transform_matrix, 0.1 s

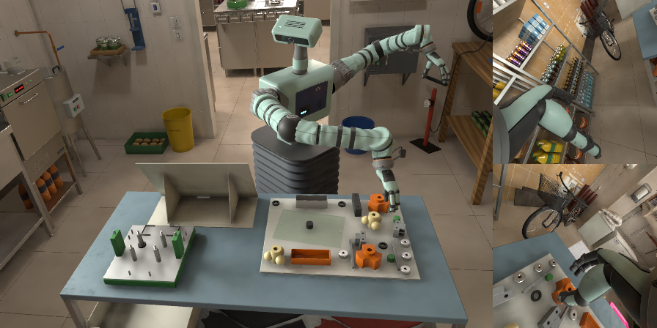R 660 -224 187, 0 0 -100, 82 -57 0, 40, tips 12 13 105, 20 66 105, 5 65 105. L 360 472 329, 0 0 -100, -100 0 0, 81, tips 13 10 103, 18 -89 104, 3 -89 105. Base. Camera 1236 -1140 1003, -71 47 -53, 60 80 -9
right matrix: 0.569 0.822 0.000 0.660 0.822 -0.569 -0.002 -0.224 -0.001 0.001 -1.000 0.187; gripper: 0.040; thumb: 0.012 0.013 0.105; index: 0.020 0.066 0.105; middle: 0.005 0.065 0.105
left matrix: 0.000 -1.000 0.004 0.360 -1.000 0.000 -0.003 0.472 0.003 -0.004 -1.000 0.329; gripper: 0.081; thumb: 0.013 0.010 0.103; index: 0.018 -0.089 0.104; middle: 0.003 -0.089 0.105
base: 0.000 0.000 0.000

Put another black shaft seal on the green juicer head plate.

right matrix: 0.569 0.822 0.000 0.660 0.822 -0.569 -0.001 -0.225 -0.001 0.001 -1.000 0.174; middle: 0.005 0.065 0.106
left matrix: 0.000 -1.000 0.003 0.360 -1.000 0.000 -0.002 0.472 0.002 -0.003 -1.000 0.329
